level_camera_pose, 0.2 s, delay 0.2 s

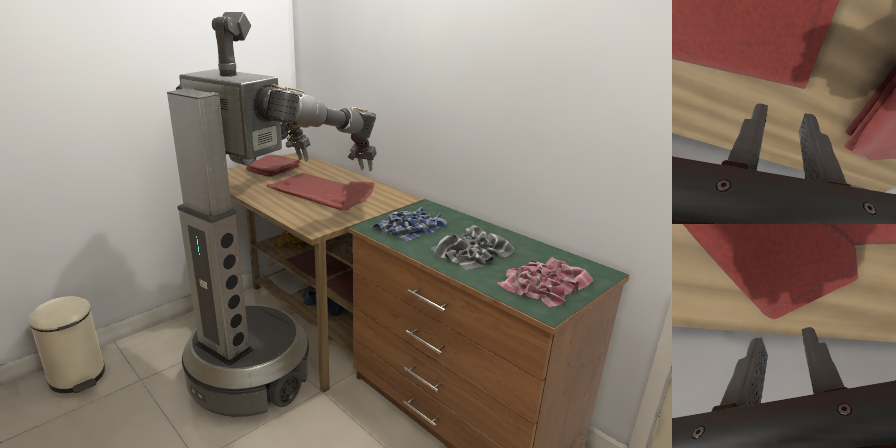R 132 797 2400, 18 91 36, -90 0 45, 33. L -178 796 2568, 20 95 24, -77 0 64, 31. Base. Camera 1670, -1 41 91, 100 2 0
R533699850518591536410500545033 L455699892520595524423500564031 B500500500

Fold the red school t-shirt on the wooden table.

R533706850518591537410500545033 L455706892520595524423500564031
